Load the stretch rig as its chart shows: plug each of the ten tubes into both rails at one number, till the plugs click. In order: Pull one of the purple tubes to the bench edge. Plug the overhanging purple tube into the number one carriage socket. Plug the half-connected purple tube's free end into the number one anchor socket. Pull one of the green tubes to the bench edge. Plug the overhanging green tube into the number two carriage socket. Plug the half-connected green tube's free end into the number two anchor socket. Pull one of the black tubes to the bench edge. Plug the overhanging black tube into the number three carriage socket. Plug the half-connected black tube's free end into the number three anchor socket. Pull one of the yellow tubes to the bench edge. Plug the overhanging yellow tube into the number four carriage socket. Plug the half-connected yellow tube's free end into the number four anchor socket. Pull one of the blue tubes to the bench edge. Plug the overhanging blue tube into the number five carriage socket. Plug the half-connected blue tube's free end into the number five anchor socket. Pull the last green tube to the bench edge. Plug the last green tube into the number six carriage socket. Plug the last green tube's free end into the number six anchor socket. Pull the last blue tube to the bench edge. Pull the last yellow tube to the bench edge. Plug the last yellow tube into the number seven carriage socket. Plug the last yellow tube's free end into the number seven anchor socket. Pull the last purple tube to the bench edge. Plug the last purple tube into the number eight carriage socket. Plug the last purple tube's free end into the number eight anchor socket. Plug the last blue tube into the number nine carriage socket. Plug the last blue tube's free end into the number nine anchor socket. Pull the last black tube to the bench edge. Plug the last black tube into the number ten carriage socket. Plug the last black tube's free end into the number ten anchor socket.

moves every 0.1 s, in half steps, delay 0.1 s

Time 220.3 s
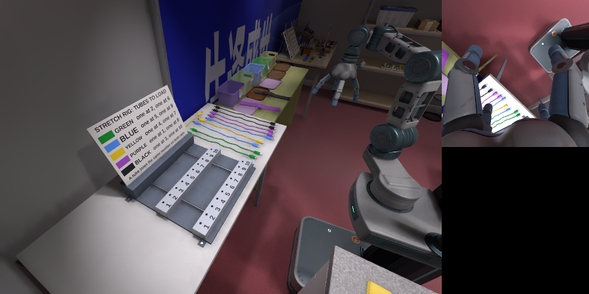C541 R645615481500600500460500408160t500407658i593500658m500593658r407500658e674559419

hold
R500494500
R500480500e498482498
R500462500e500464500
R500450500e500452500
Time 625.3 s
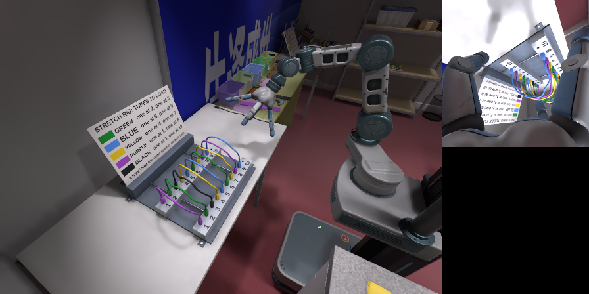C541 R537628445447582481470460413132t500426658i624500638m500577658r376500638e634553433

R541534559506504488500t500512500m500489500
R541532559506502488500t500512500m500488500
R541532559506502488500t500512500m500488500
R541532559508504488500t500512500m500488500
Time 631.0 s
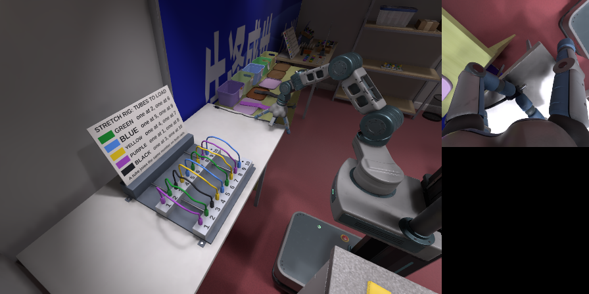C541 R585680510486599508450500414008t500487627i607500651m500514628r390500650e631572459

R528470476502500502500t500504496i494500503r503500502
R543486459502498506500i493500504r505500503
R557500449502498506500
R565506445504500506500i496500502r502500501
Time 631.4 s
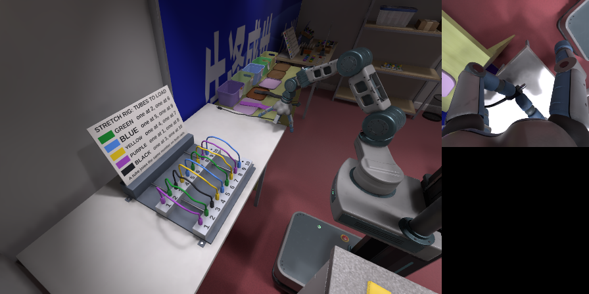C541 R590675505484598509450500413008t500487627i602500654m500513628r394500652e636567455

R565508443504500506500r501500501e559476459
R565508443502500506500
R561512447502498506500
R553516455i499500500r496500498
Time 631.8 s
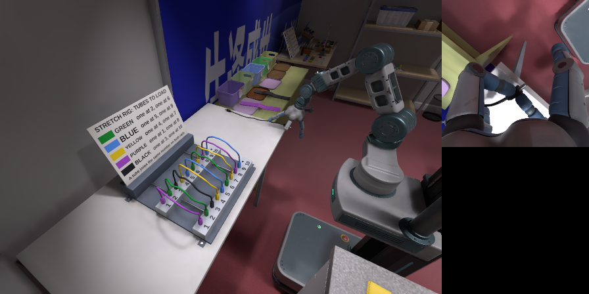C541 R605677492479597512450500413008t500487627i598500656m500513628r396500654e650561445

R545520465500500502500r494500496
R538520475
R526516484
R516512490
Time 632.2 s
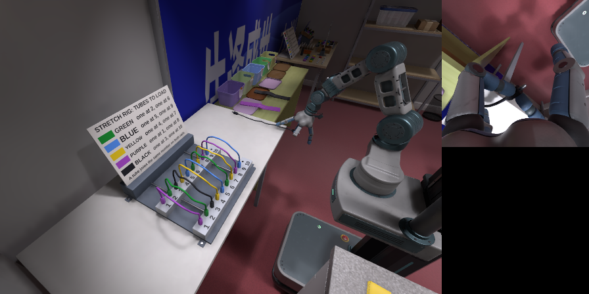C541 R613680486478597513451500413008t500487627i597500656m500513628r392500651e654560443

R508506496
hold
hold
hold
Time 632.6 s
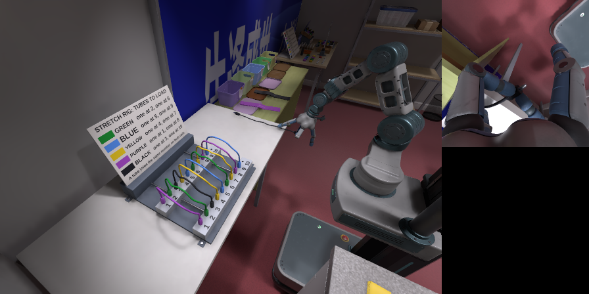C541 R615682485478597513451500413008t500487627i597500656m500513628r391500650e655560443

Rt500502498m500497497
Rt500500501m500499500
Rt500498500m500502500
Rt500496500m500505500
Rt500490499i508500496m500511499r496500497
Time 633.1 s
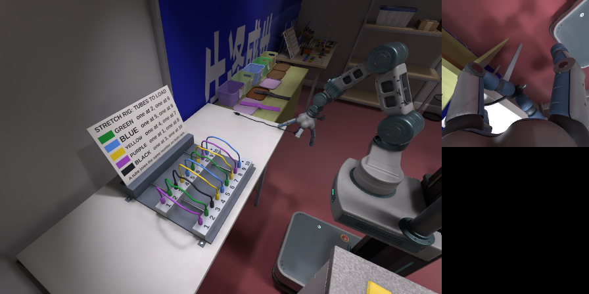C541 R615682485478597513451500413010t500485628i597500656m500515628r391500650e655560443

Rt500490500i517500490m500510500r493500495
Ri518500489r490500492
Ri517500488m500503500r491500492
Ri512500491r494500495
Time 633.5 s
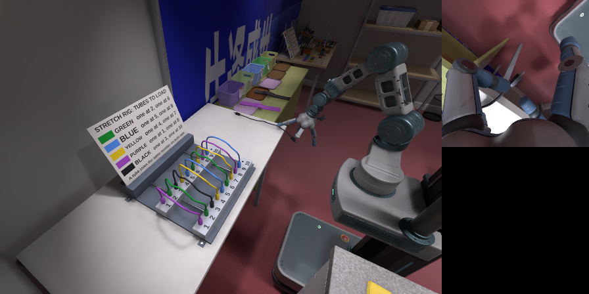C541 R615682485478597513451500413031t500475628i615500645m500525628r382500643e655560443

Ri508500494r495500495
hold
Ri502500498r497500497
R500496500
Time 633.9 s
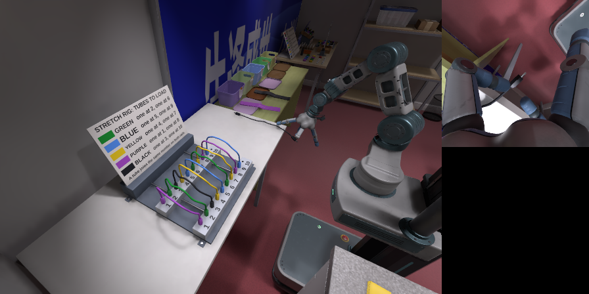C541 R615682485478597513451500413032t500475628i623500639m500525628r377500639e655560443

R500488500i501500499
R496476502496500494500
R490462506492500486500
R486458508490500480500
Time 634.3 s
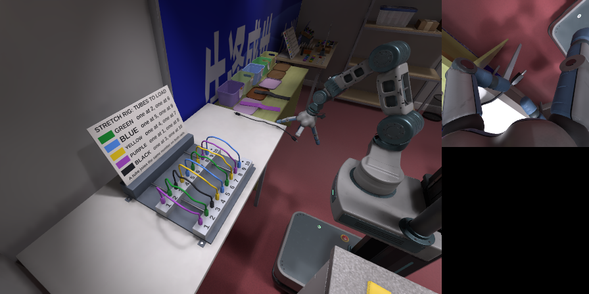C541 R615677485482598510450500413032t500475628i624500638m500525628r376500638e654558442

R488464506490500482500
R492478504492500488500
R496490502
hold
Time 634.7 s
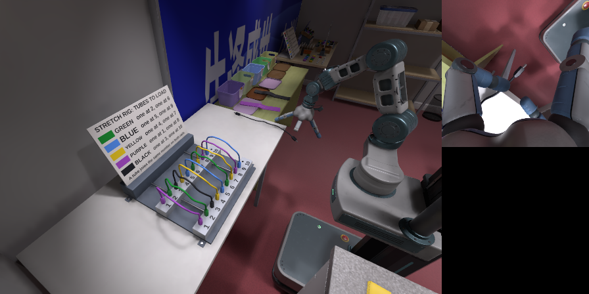C541 R613672486491599505450499413032t500475628i624500638m500525628r376500638e652557442

hold
hold
Rt500498504i499500501m500502504r502500502
Rt500485519i492500507m500515519r509500508
Rt500464529i481500514m500541530r519500514
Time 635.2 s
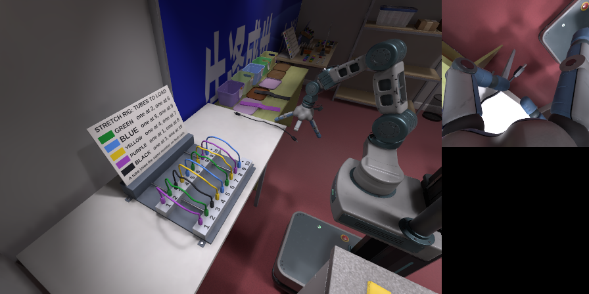C541 R613672486491599505450499413035t500473631i623500639m500527630r377500639e651557442

Rt500444524i474500516m500556525r526500516
Rt500452511i477500513m500548513r523500513
Rm500528502
Rt500487498m500516498
